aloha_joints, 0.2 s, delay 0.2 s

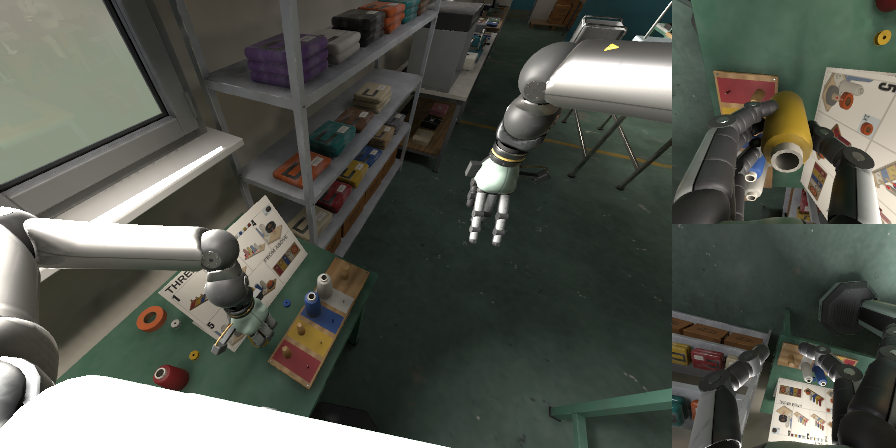R joints 120 32 -123 86 -74 25 -40, 607 -248 1221, 3 0 -100, -100 0 -3, 34, tips 0 -27 145, 23 103 129, 0 25 147, -23 102 130. L joints 72 60 -103 132 -75 -25 52, 317 252 983, -1 0 -100, 32 95 -1, 41, tips 0 32 145, 23 -16 147, 0 -26 146, -23 -13 147. Torso joints 923. Base. Camera 133 14 1647, 65 11 -75, 16 -99 0
[1.258, 1.039, -1.794, 2.312, -1.301, -0.437, 0.900, 0.32, 0.000, 0.032, 0.145, 0.023, -0.016, 0.147, 0.000, -0.026, 0.146, -0.023, -0.013, 0.147, 2.089, 0.552, -2.153, 1.492, -1.296, 0.430, -0.693, 0.27, 0.000, -0.027, 0.145, 0.023, 0.103, 0.129, 0.000, 0.025, 0.147, -0.023, 0.102, 0.130, 0.923, 0.000, 0.000, 0.000]

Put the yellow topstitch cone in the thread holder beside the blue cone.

[1.332, 0.792, -1.867, 2.166, -1.266, -0.396, 0.991, 0.21, 0.000, 0.017, 0.141, 0.023, -0.007, 0.144, 0.000, -0.018, 0.144, -0.023, -0.007, 0.144, 2.089, 0.554, -2.152, 1.496, -1.296, 0.428, -0.691, 0.27, 0.000, -0.027, 0.145, 0.023, 0.103, 0.128, 0.000, 0.025, 0.147, -0.023, 0.103, 0.129, 0.923, 0.000, 0.000, 0.000]
